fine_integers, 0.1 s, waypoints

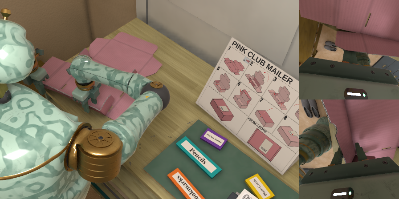R 388 27 46, 0 0 -100, 99 -11 0, 38. L 380 246 34, -1 -16 -99, -10 -98 16, 0. Base. Camera -289 -522 1118, 58 25 -78, 41 -91 0
38774,2654,4564,23342,20965,12,3763,37961,24575,3432,29741,-1431,4,0,0,0,0

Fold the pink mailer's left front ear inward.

39018,2539,4495,23352,20926,19,2650,38478,24798,3448,29741,-1428,5,0,-9,3,-2
